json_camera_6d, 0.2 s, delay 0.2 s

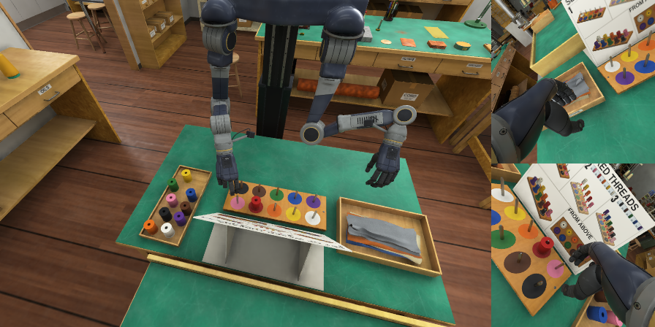R -50 81 870, 0 64 77, 19 75 -63, 51, tips 15 14 125, 24 79 126, 7 80 125, -10 40 66, -22 40 59. L 468 47 851, -12 61 78, 22 -75 62, 47, tips 15 -16 124, 21 -78 125, 4 -78 125, -13 -78 122, -28 -80 109. Base. Camera 836, 0 -64 -77
{"right": {"position": [-0.050, 0.081, 0.870], "rotation": [0.982, -0.145, 0.124, 0.191, 0.752, -0.631], "gripper": 0.051, "thumb": [0.015, 0.014, 0.125], "index": [0.024, 0.079, 0.126], "middle": [0.007, 0.080, 0.125], "ring": [-0.010, 0.040, 0.066], "little": [-0.022, 0.040, 0.059]}, "left": {"position": [0.468, 0.047, 0.851], "rotation": [-0.969, -0.245, 0.042, 0.217, -0.751, 0.624], "gripper": 0.047, "thumb": [0.015, -0.016, 0.124], "index": [0.021, -0.078, 0.125], "middle": [0.004, -0.078, 0.125], "ring": [-0.013, -0.078, 0.122], "little": [-0.028, -0.080, 0.109]}, "base": [0.000, 0.000, 0.000]}

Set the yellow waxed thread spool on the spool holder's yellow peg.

{"right": {"position": [-0.122, 0.055, 0.892], "rotation": [0.986, -0.127, 0.110, 0.168, 0.758, -0.630], "gripper": 0.051, "thumb": [0.015, 0.013, 0.125], "index": [0.024, 0.080, 0.125], "middle": [0.007, 0.080, 0.125], "ring": [-0.010, 0.040, 0.065], "little": [-0.022, 0.040, 0.059]}, "left": {"position": [0.468, 0.048, 0.851], "rotation": [-0.969, -0.245, 0.042, 0.217, -0.751, 0.624], "gripper": 0.046, "thumb": [0.015, -0.016, 0.124], "index": [0.021, -0.078, 0.125], "middle": [0.004, -0.078, 0.125], "ring": [-0.013, -0.078, 0.122], "little": [-0.027, -0.080, 0.109]}, "base": [0.000, 0.000, 0.000]}
